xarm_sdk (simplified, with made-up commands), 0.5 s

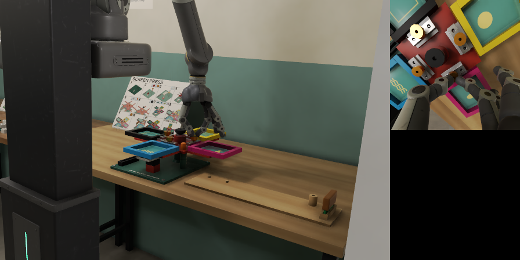R 539 43 941, 0 0 -100, 79 -61 0, 2, tips 0 -15 175, 30 95 176, 0 11 177, -30 97 176. Base. Camera -595 -775 1267, 79 57 -22, 59 -80 5
arm.set_servo_cartesian([539.4, 42.6, 940.6, 179.9, 0.1, 52.2])
arm.set_gripper_position(14)
arm.move_thumb(0.0, -14.6, 174.8)
arm.move_index(30.3, 94.6, 175.8)
arm.move_middle(0.0, 11.1, 177.4)
arm.move_ring(-30.3, 96.9, 175.5)
base.move(0.0, 0.0, 0.0)

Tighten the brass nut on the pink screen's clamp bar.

arm.set_servo_cartesian([537.3, 45.8, 938.4, 180.0, 0.1, -12.6])
arm.set_gripper_position(0)
arm.move_thumb(0.0, -7.6, 171.8)
arm.move_index(30.3, 95.2, 175.8)
arm.move_middle(0.0, -3.2, 170.9)
arm.move_ring(-30.3, 94.6, 176.2)
base.move(0.1, 0.0, 0.0)
